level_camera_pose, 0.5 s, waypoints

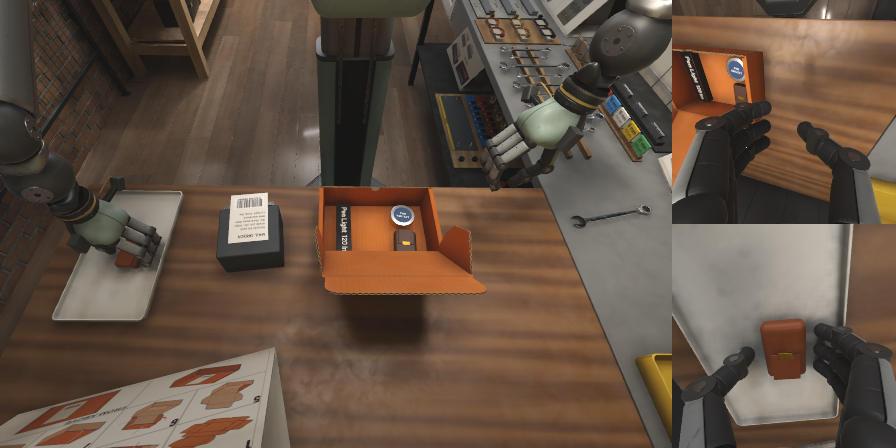R -415 587 287, 0 100 -1, 100 0 -7, 66, tips 0 -43 145, 23 41 147, 0 41 147, -23 41 147. L 313 437 366, -25 96 -14, 97 24 -3, 29, tips 0 24 145, 23 -23 146, 0 -23 146, -23 -23 147. Base. Camera 612, 1 86 52, 100 -2 0
R396647322500600499600500493066t500500500i500500500m500500500r500500500 L578609342475596486597524497029t500500500i500500500m500500500r500500500 B500500500

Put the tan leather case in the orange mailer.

R396647322500600499600500492056t500505500i500495500m500495500r500495500 L578609342475596486597525497029r500501500
